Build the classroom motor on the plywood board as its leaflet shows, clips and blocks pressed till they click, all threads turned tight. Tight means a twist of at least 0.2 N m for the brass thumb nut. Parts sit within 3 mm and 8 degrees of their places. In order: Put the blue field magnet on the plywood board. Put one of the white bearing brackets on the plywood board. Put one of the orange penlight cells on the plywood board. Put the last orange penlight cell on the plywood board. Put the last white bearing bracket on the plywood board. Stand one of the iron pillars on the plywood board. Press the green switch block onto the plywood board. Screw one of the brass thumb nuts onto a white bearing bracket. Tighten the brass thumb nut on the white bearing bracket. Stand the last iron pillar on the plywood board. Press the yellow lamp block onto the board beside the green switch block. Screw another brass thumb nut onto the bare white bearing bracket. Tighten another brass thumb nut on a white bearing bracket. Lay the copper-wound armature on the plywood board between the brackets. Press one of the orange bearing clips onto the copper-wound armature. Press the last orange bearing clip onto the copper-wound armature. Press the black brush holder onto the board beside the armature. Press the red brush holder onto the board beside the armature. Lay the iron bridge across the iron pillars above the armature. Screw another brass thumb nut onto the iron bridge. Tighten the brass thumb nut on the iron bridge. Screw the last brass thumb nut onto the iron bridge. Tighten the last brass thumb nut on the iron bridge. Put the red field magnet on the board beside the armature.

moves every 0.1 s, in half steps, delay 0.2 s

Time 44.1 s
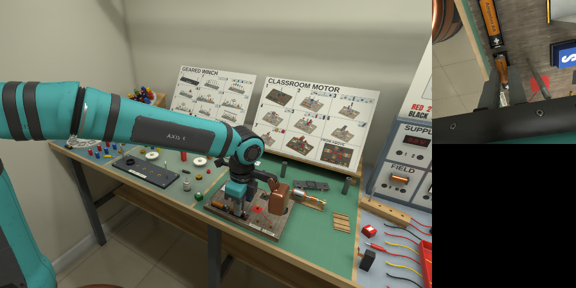C529 R520629380500600499551500586013

hold
hold
R498500500500500500510
R498500500500500500509
hold
hold
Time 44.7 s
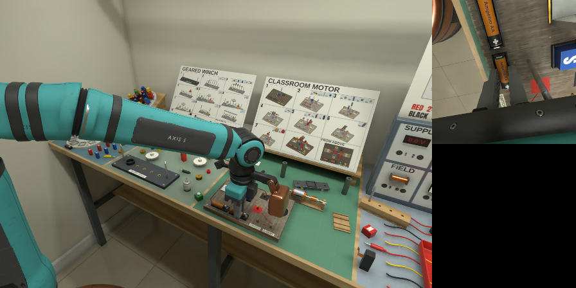C529 R520630380500600500551500586022

R499484498
R498458500
R498424500
R498396500
R499384512502508500500
R505382538503522503500
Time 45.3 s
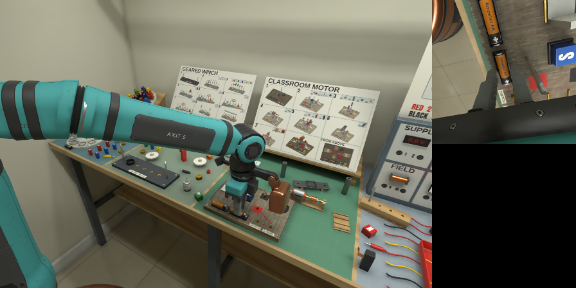C529 R520626380500600500551500586022

R509402570505538505500
R516432601504554507500
R519462620506564508500
R523482631508570508500
R522492635510572509500
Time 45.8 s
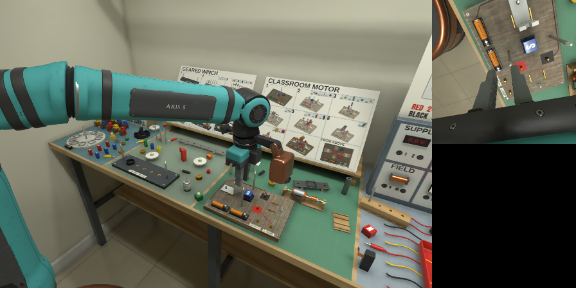C529 R521606387499600501562499579022

R523496638513574507500
R523498638513574505500
R523498638514572503500
R525496638514572501500
R525496638512572501500
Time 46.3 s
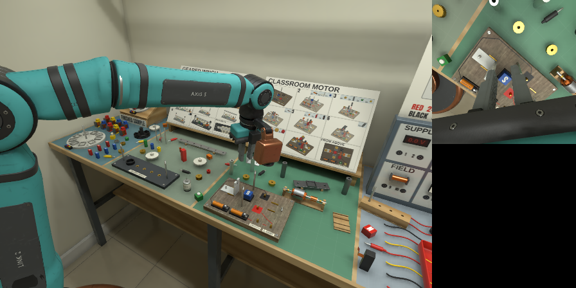C529 R527602417496599509594500534022

R527500639513572499500
R525508636513572499500
R525522622513568497500
R522542602513560497500
R515556572509544496500
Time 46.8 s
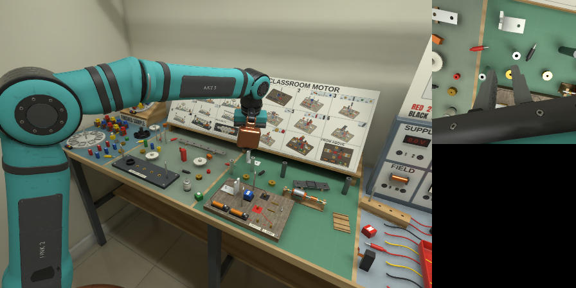C529 R532603445503598517599500483022

R510562544507526498500
R503552521
hold
hold
hold
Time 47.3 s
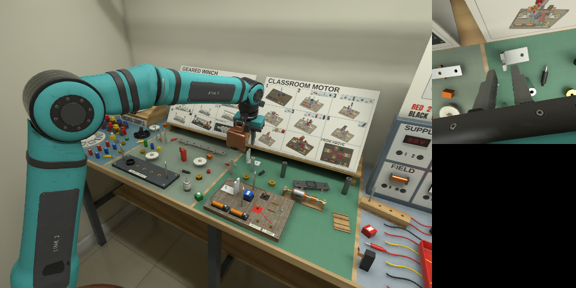C529 R536613460510597521589500455022

hold
R498510501500500500497
R499524504500502500500
R499544504
R501554504
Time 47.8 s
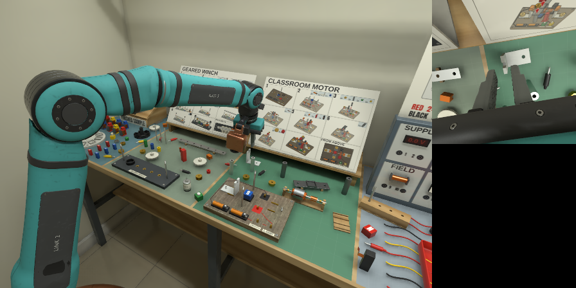C529 R536615460511597521589500455019

R501554504
R501546504
R500530502
hold
hold
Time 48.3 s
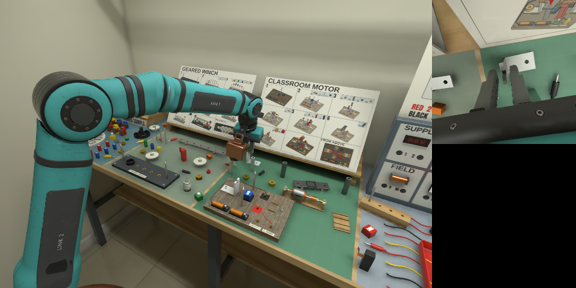C529 R536626462511597521589500454019

hold
R498496500500500500481
hold
hold
hold
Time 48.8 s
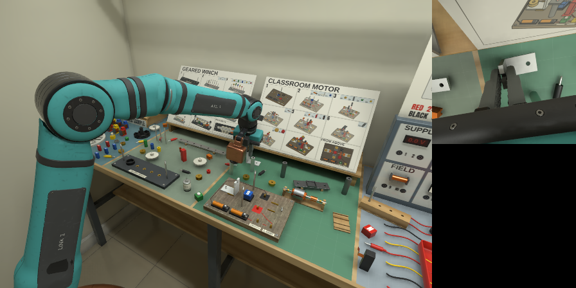C529 R536628462510597521589500454006

R499492498
R499470498
R499440498
R498408493
R498388483
R503390455500502500500
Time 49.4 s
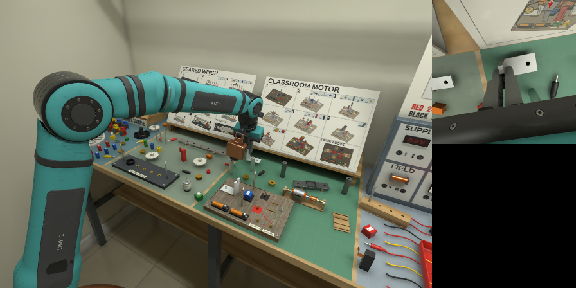C529 R536622462510597521589500454005

R507404423
R512434394
R515460376500502500500
R515482366500504500500
R516492362
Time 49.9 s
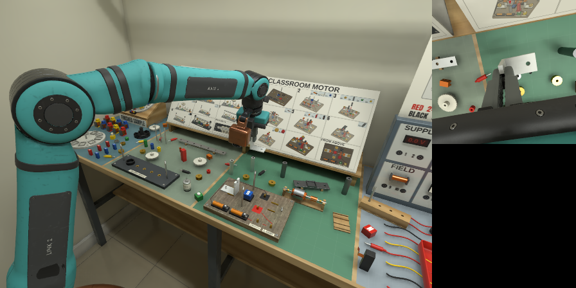C529 R538604449510597521589501454005

R514496361498504500500
R514496361
R514498361498504500500
R515498359
R516508362499504498500
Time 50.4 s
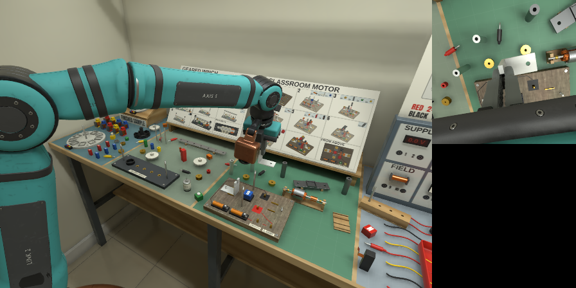C529 R541603421511597521588501452005

R515520368498504500500
R512542387
R509558414
R504566443498502500500
R502562469
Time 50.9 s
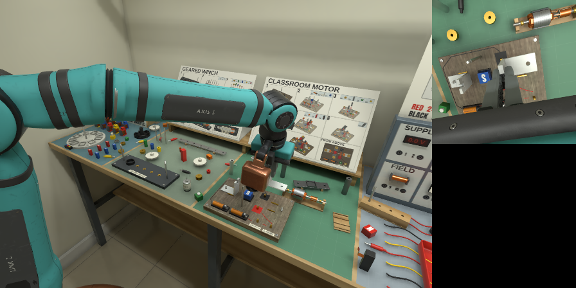C529 R545607395511597521586501450005

R500542485
hold
hold
hold
hold
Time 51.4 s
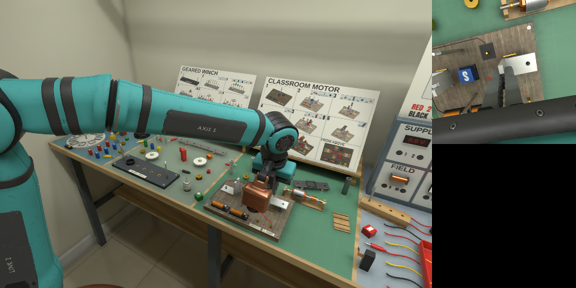C529 R545617389512597520586500449005

R497500497
R497504497
R497512497
R496518499
R496522499
R498522500
R498522500
